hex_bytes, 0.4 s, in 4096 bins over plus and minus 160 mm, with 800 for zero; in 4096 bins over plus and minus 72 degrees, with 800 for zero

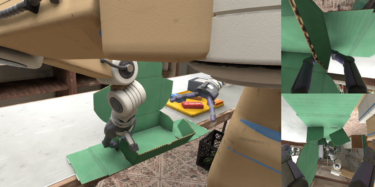R 191 297 683, -69 54 -48, 57 0 -82, 126, tips 0 -102 126, 0 102 129. L -61 354 537, -15 85 50, -84 15 -52, 0, tips 0 6 145, 0 -8 146. Base. Camera 1183, 1 32 95, 100 -4 0

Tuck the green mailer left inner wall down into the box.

8957F6A7B7EE80C7F8000800800800800800800800800800800800800FFF800800800800800800800800800
